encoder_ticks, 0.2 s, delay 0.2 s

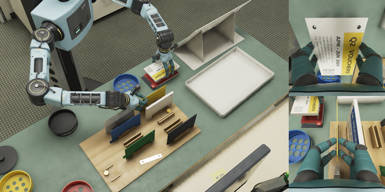R joints 78 66 -86 93 116 -49 42, 565 -224 97, 34 62 -71, 88 -48 0, 1, tips 19 -7 132, 19 10 131, -19 9 131, -19 -8 131. L joints 76 9 -71 60 -110 97 18, 567 44 67, 0 -1 -100, 87 -50 0, 100, tips 19 57 131, 19 -59 131, -19 -58 131, -19 58 132. Torso joints 628. Base. Camera 911 -970 1297, -24 53 -81, 91 41 0
2937,2796,1074,3107,3373,1493,2531,1,19,-7,132,19,10,131,-19,9,131,-19,-8,131,2918,2148,1240,2728,796,3149,2249,100,19,57,131,19,-59,131,-19,-58,131,-19,58,132,628,0,0,2048

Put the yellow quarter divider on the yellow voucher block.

2937,2796,1074,3107,3373,1494,2531,0,19,10,122,19,-13,117,-19,-17,116,-19,16,117,2885,2146,1221,2716,781,3107,2242,85,19,39,133,19,-30,134,-19,-29,133,-19,31,134,628,0,0,2048
